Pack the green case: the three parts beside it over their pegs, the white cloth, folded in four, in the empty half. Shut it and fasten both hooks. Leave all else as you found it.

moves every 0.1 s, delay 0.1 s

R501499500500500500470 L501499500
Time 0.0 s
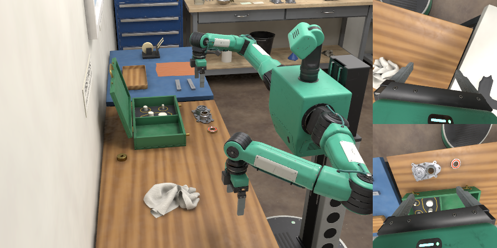C529 R510715746500600500519500402110e575688807 L536730529500600499520499402110e619689489

R503503497500504500500
R506509491500510500500
R510517484500518500500
R514524479500525500500e496506500
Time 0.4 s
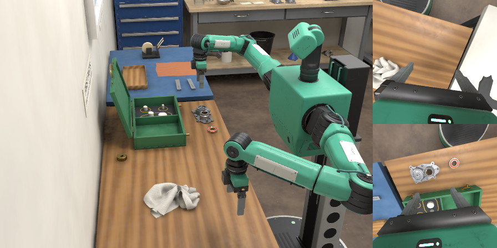C529 R512719742500600500505500400080e575688807 L536730529500600499520499402110e619689489

R516529475500529500500e494506499
R517531473500531500500
R516530473500532501500
R517530473499532501500
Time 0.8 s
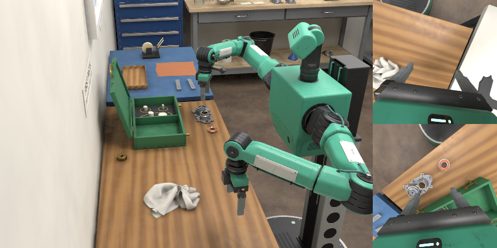C529 R518731732500600501466501406080e573689806 L536730529500600499520499402110e619689489

R517531473499531500500
R517533473499531500500
R513537478500525500500e481500494
R508541486500516500500e483505494
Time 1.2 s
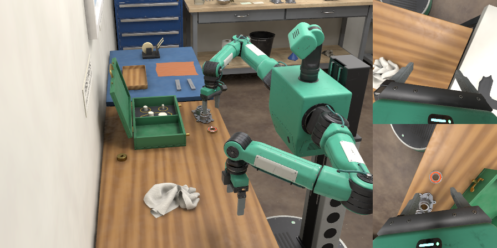C529 R526747720500600501426500433080e565687804 L536730529500600499520499402110e619689489

R504538494499508500500
R502528499
R502516500
R501506500e499505501
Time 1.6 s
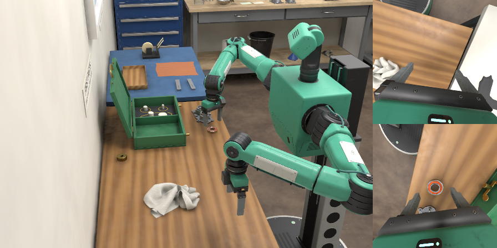C529 R526760718500600500421500438080e563689803 L536730529500600499520499402110e619690489

hold
hold
hold
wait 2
R502499501
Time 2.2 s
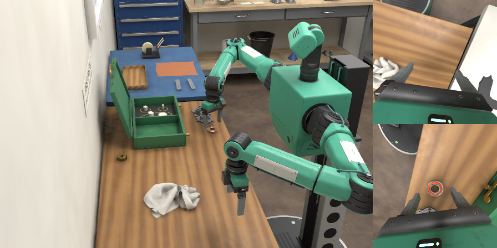C529 R526760718500600500421500438080e563690803 L536730529500600499520499402110e619689489

hold
R501499500
hold
hold
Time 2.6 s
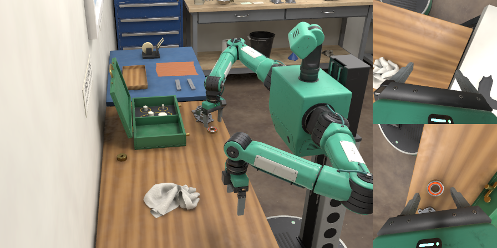C529 R527760718500600500421500438080e563690803 L536730529500600499520499402110e619689489

R501509500
R501518499
R501521499
R500518500
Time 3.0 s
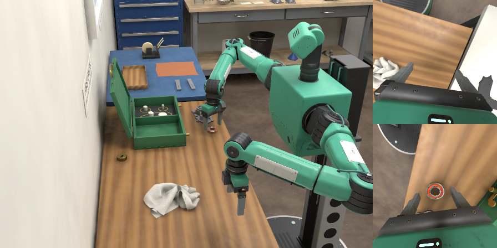C529 R527767718500600500421500438080e561691802 L536730529500600499520499402110e619689489

R501511500
hold
hold
R501499501500500500460
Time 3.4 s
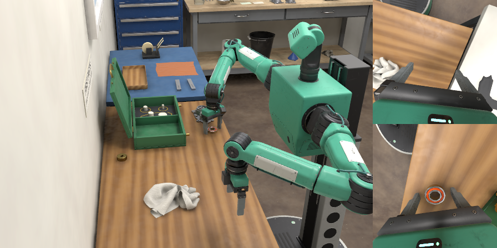C529 R527770718500600500421500438080e560692802 L536730529500600499520499402110e619689489

R501499501500500500460
R500499500500500500460
R501499500500500500460
R501499500500500500490
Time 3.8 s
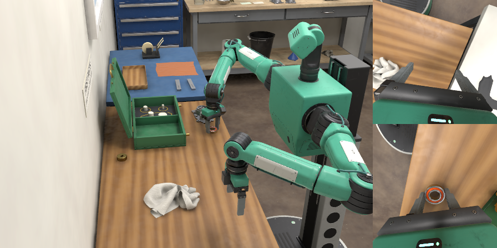C529 R527770718500600500421500438050e560692802 L536730529500600499520499402110e619689489

R501499500500500500490
R501499500500500500490
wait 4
R501489501
R500476501
R499463501
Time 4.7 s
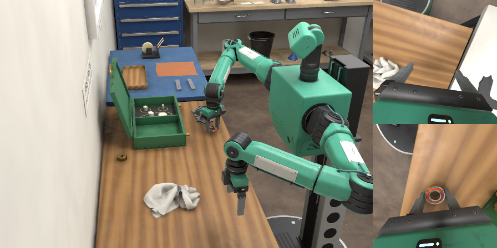C529 R527767718500600500421500438050e562691802 L536730529500600499520499402110e619689489

R497456503500501500500
R486458510500503500500
R473467518500505500500
R462482525500506500500
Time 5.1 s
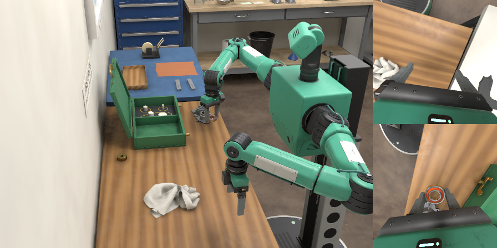C529 R522749721500600500420500440050e565690804 L536730529500600499520499402110e619689489

R457493529501507500500
R456499530501508501500
R456499529500508501500
R456499529500508501500e490494495
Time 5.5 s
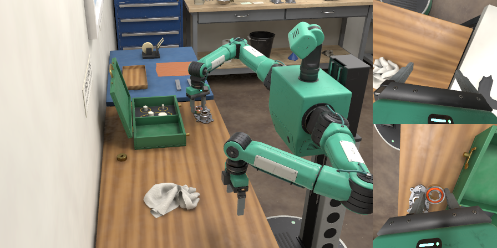C529 R506746731501600500414500448050e565690804 L536730529500600499520499402110e619689489

R455500530501507501500e487492494
R455499530501507501500e484491492
R455500530500508500500e482492491
R455499530500508501500
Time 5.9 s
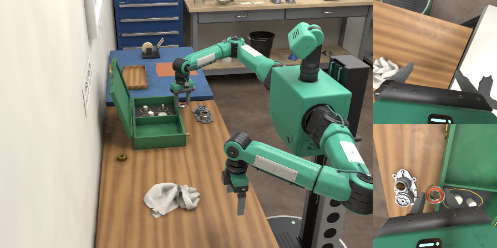C529 R487747743501600500409500458050e560687801 L536730529500600499520499402110e619689489

R455499529501508501500
R455499529501508501500
R455500529501508501500
R456500530501507501500
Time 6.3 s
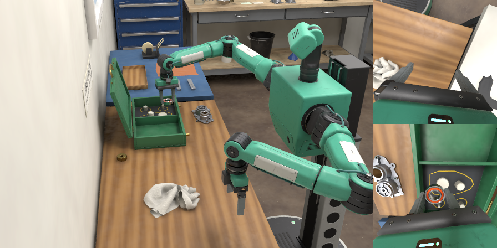C529 R467746756501600499405500469050e551685796 L536730529500600499520499402110e619690489

R456500530501507501500
R456499529501508501500
R458501527501507501500e464498471
R467508521501505501500
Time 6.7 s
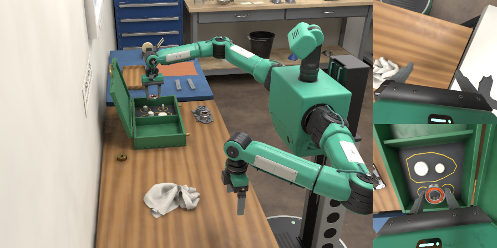C529 R445747770501600499402500482050e536683784 L536730529500600499520499402110e619690489

R479516514501504501500
R491521507
R498519502
R501511500
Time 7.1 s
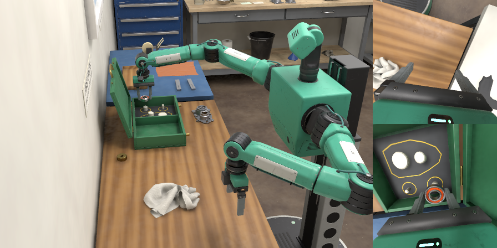C529 R437754775500600500401500486050e530687780 L536730529500600499520499402110e619690489

hold
hold
hold
hold
R501506500
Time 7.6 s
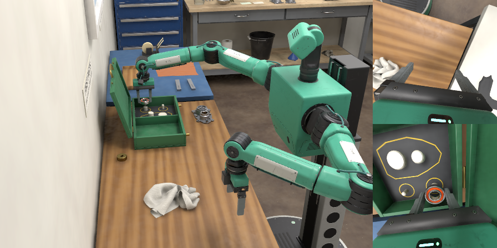C529 R437756775500600500401500486050e530687780 L536730529500600499520499402110e619689489

R502513500
R502517500
R501516500
R501516500
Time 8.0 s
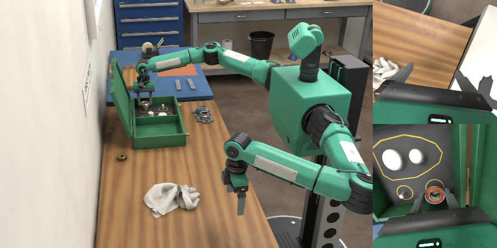C529 R437762775500600500401500486050e530690779 L536730529500600499520499402110e619689489

R501515501
R501509501
hold
hold
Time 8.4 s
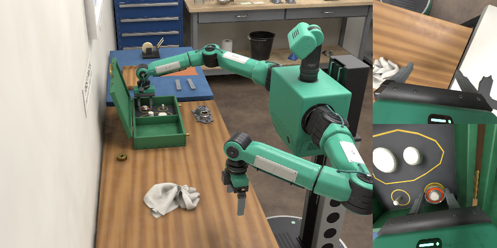C529 R438767775500600500401500486050e529692779 L536730529500600499520499402110e619689489

R501500501500500500512
hold
R501499500
hold
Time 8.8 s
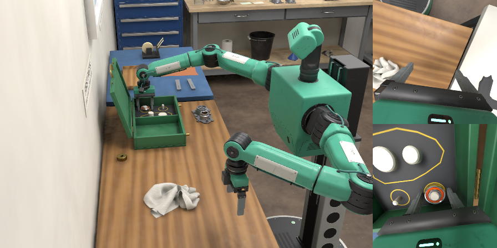C529 R438767775500600500401500486062e529692779 L536730529500600499520499402110e619690489

hold
hold
hold
R501487500
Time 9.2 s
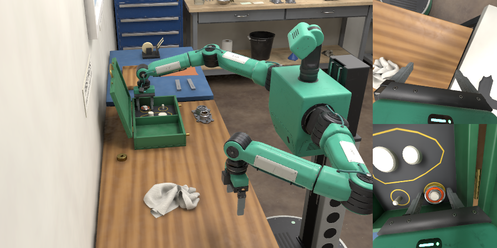C529 R438767775500600500401500486062e529692779 L536730529500600499520499402110e619689489

R501474499
R502460496
R503454489500500500514e501481499
R505463473e499480497
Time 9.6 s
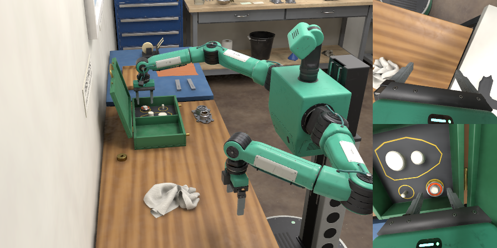C529 R438752773500600500401500486063e531686780 L536730529500600499520499402110e619690489

R507478456
R509490447
R509496444
R510499444
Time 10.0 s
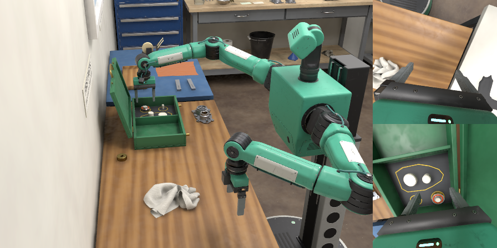C529 R441747755500600500401500486076e531682780 L536730529500600499520499402110e619689489

R510499444
R509499444e487494484
R509499444e485493481
R509499444e484494479
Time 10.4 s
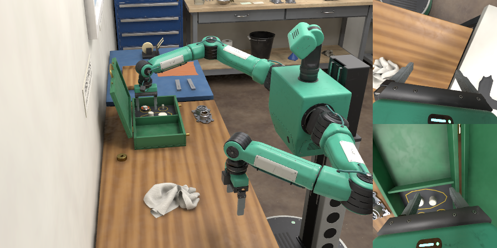C529 R445747728500600500401500486076e526679773 L536730529500600499520499402110e619689489

R509499444
R509499445
R509499445
R509499445500501500500
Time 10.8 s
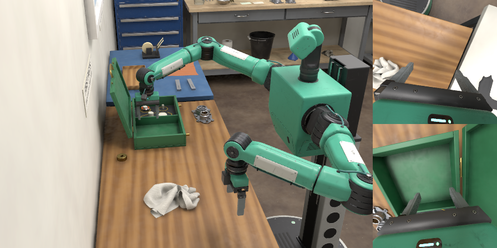C529 R448747706500600500401500486076e521677766 L536730529500600499520499402110e619689489

R509499445e482494467
R509499445e483493465
R509499444
R508500444
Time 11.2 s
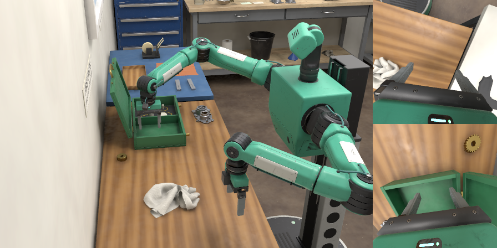C529 R452747682500600500401500487076e514675753 L536730529500600499520499402110e619689489

R503501446
R491506450
R477511458
R463516473
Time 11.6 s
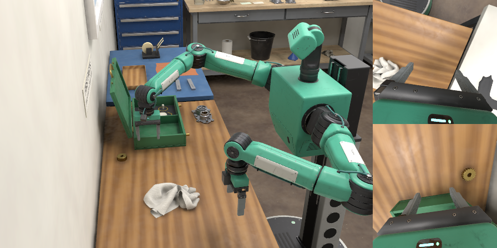C529 R451749659500600500401500487076e508676735 L536730529500600499520499402110e619690489

R453519488
R449520498
R452518503
R462513504
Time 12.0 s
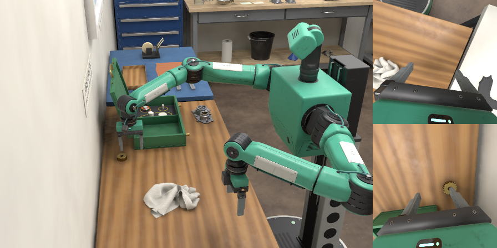C529 R429758653501600500401501487076e503689709 L536730529500600499520499402110e619689489

R474509503
R487504503
hold
hold
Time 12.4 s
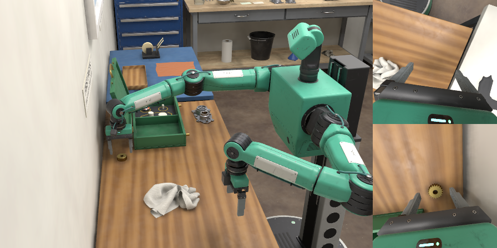C529 R422760653500600500401500487076e503695699 L536730529500600499520499402110e619690489

hold
hold
hold
R502499503
hold
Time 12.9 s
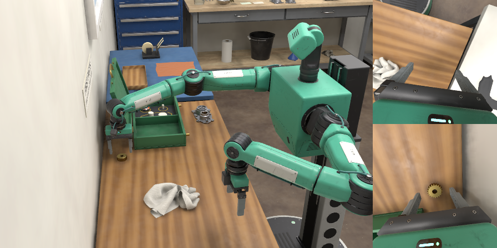C529 R422760654500600500401500487076e503694700 L536730529500600500520499402110e619690489

hold
hold
hold
R503508503
R503517505
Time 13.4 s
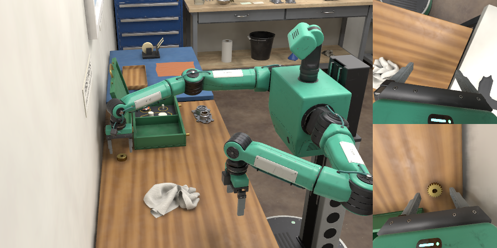C529 R422761654500600500401500487076e503695700 L536730529500600499520499402110e619689489

R502521505
R501518503
R502510501
hold
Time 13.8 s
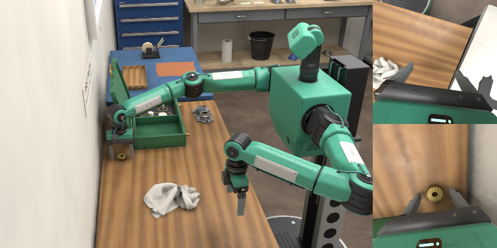C529 R422768655500600500401500487076e503698700 L536730529500600499520499402110e619690489

R502499501
R502499502500500500460
R502499502500500500460
R502499501500500500460
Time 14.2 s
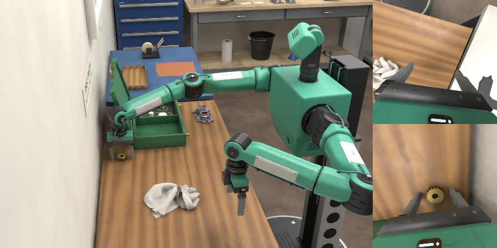C529 R422769655500600500401500487066e503699700 L536730529500600499520499402110e619690489

R502499501499500500460
R502499501499500500490
R501499501500500500490
R501499501500500500490
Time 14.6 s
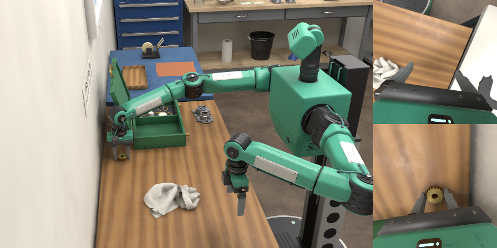C529 R422769655500600500401500487045e503699700 L536730529500600499520499402110e619690489

hold
hold
hold
hold
R502487501
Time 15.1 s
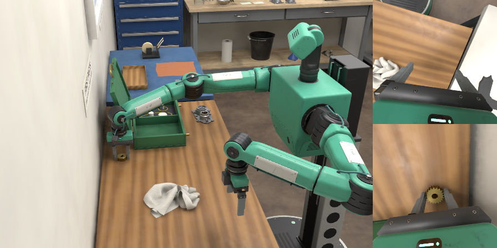C529 R422769655500600500401500487045e503699700 L536730529500600499520499402110e619690489

R505475500
R516465499
R531464499e500465534
R544468500500500500500e503465542
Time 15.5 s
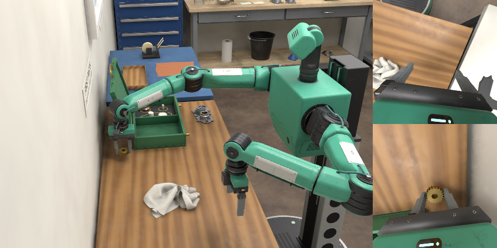C529 R426759654500600500401500487045e503693706 L536731529500600500520499402110e619690489

R552476501e506471542
R555480505
R553481512
R546484526
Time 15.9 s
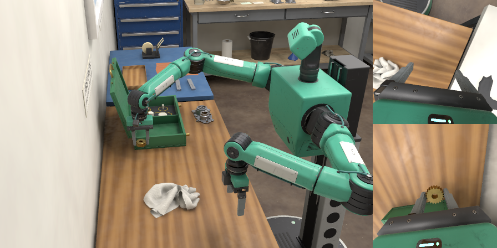C529 R450748656499600500401499487045e506676730 L536730529500600500520499402110e619690489

R536489540
R522494551
R511497556e518498543
R505499558
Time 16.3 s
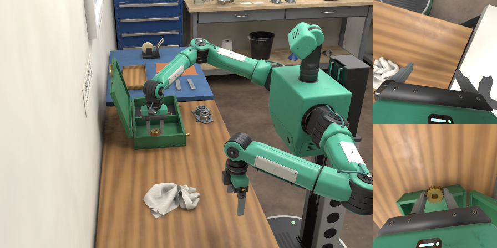C529 R460746676500600500401500487045e514673751 L536730529500600499520499402110e619689489

R504499557
R504500558
R503499558
R502499557e523504532
